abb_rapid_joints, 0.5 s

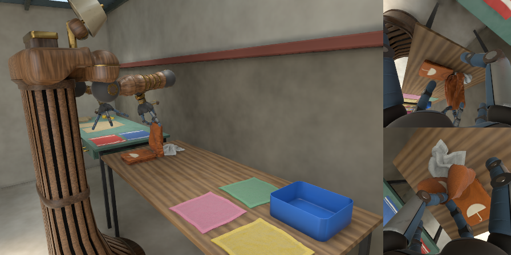R joints -11 95 -102 85 76 -81 -83, 620 285 261, 34 -2 -94, -94 -1 -34, 0, tips 0 -11 177, 116 0 177, 0 7 174, -116 0 177. L joints 106 99 -108 109 115 -62 -118, 432 619 239, 16 -34 -93, 36 89 -26, 90, tips 0 55 179, 146 0 157, 0 -55 179, -146 0 158. Torso joints 381. Base. Camera -379 -1419 649, 62 75 -22, 77 -64 -4
T_ROB_R: MoveAbsJ [-10.5,94.8,-102.2,84.8,76.1,-81.3,-82.8], vmax, fine, tool0;
T_ROB_R: g_MoveTo 0.0;
T_ROB_R: Set_thumb [0.0,-11.4,177.2];
T_ROB_R: Set_index [115.9,-0.1,177.1];
T_ROB_R: Set_middle [-0.4,7.3,174.3];
T_ROB_R: Set_ring [-115.7,0.0,176.6];
T_ROB_L: MoveAbsJ [106.1,99.5,-107.8,109.3,115.5,-61.8,-117.9], vmax, fine, tool0;
T_ROB_L: g_MoveTo 90.0;
T_ROB_L: Set_thumb [0.0,54.8,178.8];
T_ROB_L: Set_index [146.4,0.0,157.2];
T_ROB_L: Set_middle [0.0,-54.8,178.7];
T_ROB_L: Set_ring [-146.0,0.0,157.5];
Set_torso [380.7];
Set_base [0.0,0.0,0.0];

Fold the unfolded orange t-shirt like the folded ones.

T_ROB_R: MoveAbsJ [-10.8,95.0,-102.5,87.7,74.6,-82.2,-79.3], vmax, fine, tool0;
T_ROB_R: Set_thumb [0.0,5.5,166.2];
T_ROB_R: Set_index [115.9,-0.1,177.3];
T_ROB_R: Set_middle [-0.3,-12.5,160.4];
T_ROB_R: Set_ring [-115.8,0.0,176.5];
T_ROB_L: Set_thumb [0.0,54.9,178.8];
T_ROB_L: Set_index [146.5,0.0,157.4];
T_ROB_L: Set_middle [0.0,-55.0,178.6];
T_ROB_L: Set_ring [-146.1,0.0,157.3];
